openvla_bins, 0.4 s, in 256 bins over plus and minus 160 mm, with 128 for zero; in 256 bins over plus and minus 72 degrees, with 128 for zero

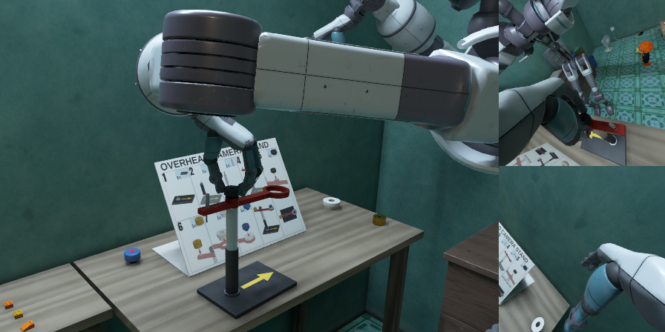R 242 -309 1487, -1 95 31, -86 -16 48, 119, tips 21 -14 152, 34 130 154, 9 130 155. L -38 42 1008, -1 95 32, -99 -6 16, 25, tips 23 -35 153, 34 -83 154, 9 -78 154. Camera 627, 1 -95 -31

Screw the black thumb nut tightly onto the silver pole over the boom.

128 128 128 128 128 128 255 128 128 128 128 128 128 128 128 128 130 128 128 128 158 137 61 129 137 130 129 124 129 128 123 130
